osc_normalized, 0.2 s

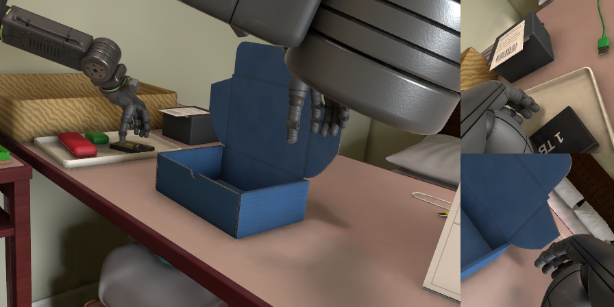R 484 -178 986, 0 0 -100, 95 30 0, 66, tips 13 0 104, 17 78 105, 3 79 105, -11 79 102, -23 80 90. L 515 369 838, 2 -4 -100, -89 -46 0, 72, tips 13 3 104, 18 -81 105, 3 -82 105, -11 -81 102, -23 -82 89. Base. Camera -1 -614 1124, 61 74 -27, 79 -61 10

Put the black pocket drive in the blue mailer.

[0.000, 0.000, 0.000, 0.000, 0.000, 0.000, -0.64, 0.000, 0.000, 0.000, 0.000, 0.000, 0.000, 0.000, 0.000, 0.000, 0.000, 0.000, 0.000, 0.000, 0.000, 0.000, -0.002, 0.001, -0.071, 0.000, 0.000, 0.000, -0.78, 0.000, 0.000, 0.000, 0.000, 0.000, 0.000, 0.000, 0.000, 0.000, 0.000, 0.000, 0.000, 0.000, 0.000, 0.000, 0.000, 0.000, 0.000]
